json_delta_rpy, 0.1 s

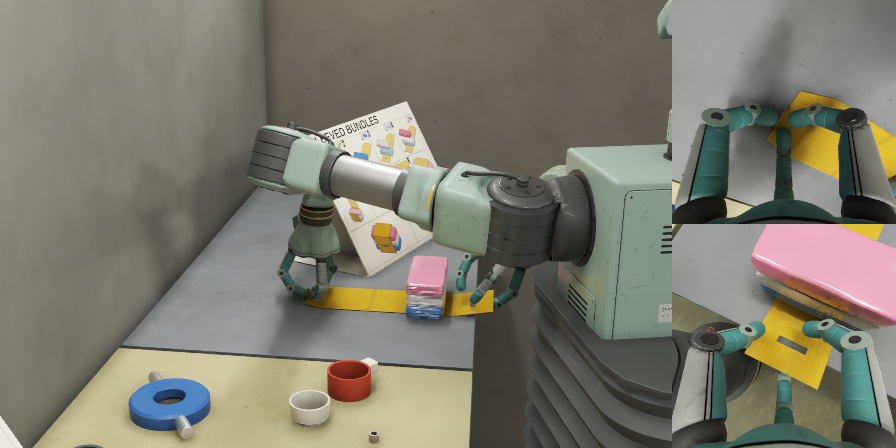R 433 163 27, -11 63 -77, 92 -23 -32, 49, tips 0 -33 146, 28 16 146, -27 16 146. L 524 454 2, 3 8 -100, 71 -71 -4, 14, tips 0 14 132, 14 -8 134, -12 -7 132. Base. Camera -1050 566 674, 94 -10 -32, -10 -99 -1

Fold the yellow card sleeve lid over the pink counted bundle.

{"right": {"position": {"x": 0.0, "y": -0.4, "z": -0.3}, "thumb": {"thumb_x": 0.0, "thumb_y": 1.0, "thumb_z": 0.0}, "index": {"index_x": -1.4, "index_y": -0.6, "index_z": 0.1}}, "left": {"grip": 0.13}}
